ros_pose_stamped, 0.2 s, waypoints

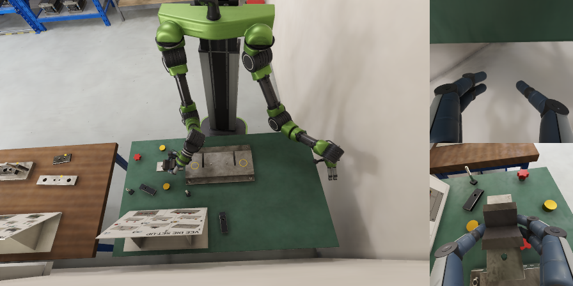R 616 -191 964, 10 -70 -71, -99 -14 0, 46, tips 0 -31 145, 12 32 147, -12 32 147. L 532 686 855, 33 34 -88, -94 6 -33, 50, tips 0 34 145, 12 -33 147, -12 -33 147. Base. Camera 1004 162 1997, -46 -11 -88, -12 99 -6
right_pose: {position: {x: 0.6155, y: -0.1910, z: 0.9643}, orientation: {x: 0.698, y: -0.606, z: 0.289, w: 0.251}}
right_gripper: {position: 0.0460}
right_thumb: {thumb_x: 0.0000, thumb_y: -0.0314, thumb_z: 0.1447}
right_index: {index_x: 0.0115, index_y: 0.0318, index_z: 0.1471}
right_middle: {middle_x: -0.0115, middle_y: 0.0317, middle_z: 0.1471}
left_pose: {position: {x: 0.5315, y: 0.6860, z: 0.8551}, orientation: {x: -0.685, y: 0.686, z: 0.004, w: 0.247}}
left_gripper: {position: 0.0499}
left_thumb: {thumb_x: 0.0000, thumb_y: 0.0340, thumb_z: 0.1455}
left_index: {index_x: 0.0115, index_y: -0.0330, index_z: 0.1466}
left_middle: {middle_x: -0.0115, middle_y: -0.0330, middle_z: 0.1466}
base: {forward: 0.0000, left: 0.0000, turn_left: 0.000}

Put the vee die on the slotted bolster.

right_pose: {position: {x: 0.5999, y: -0.1199, z: 0.9751}, orientation: {x: 0.699, y: -0.604, z: 0.289, w: 0.251}}
right_gripper: {position: 0.0312}
right_thumb: {thumb_x: 0.0000, thumb_y: -0.0086, thumb_z: 0.1378}
right_index: {index_x: 0.0115, index_y: 0.0124, index_z: 0.1423}
right_middle: {middle_x: -0.0115, middle_y: 0.0123, middle_z: 0.1422}
left_pose: {position: {x: 0.5310, y: 0.6862, z: 0.8552}, orientation: {x: -0.684, y: 0.686, z: 0.004, w: 0.248}}
left_gripper: {position: 0.0500}
left_thumb: {thumb_x: 0.0000, thumb_y: 0.0341, thumb_z: 0.1452}
left_index: {index_x: 0.0115, index_y: -0.0329, index_z: 0.1473}
left_middle: {middle_x: -0.0115, middle_y: -0.0329, middle_z: 0.1473}
